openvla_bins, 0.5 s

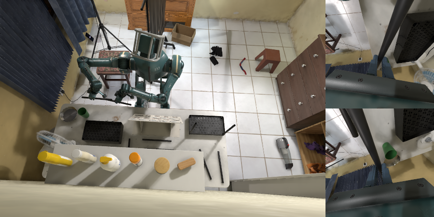R -573 -89 1474, -48 38 79, -14 86 -49, 13. L -377 -60 1511, -48 42 77, -28 76 -58, 13. Base. Camera 1582, 2 -39 -92

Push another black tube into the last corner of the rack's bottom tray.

153 111 69 110 142 133 1 164 108 98 95 147 149 1 128 128 128
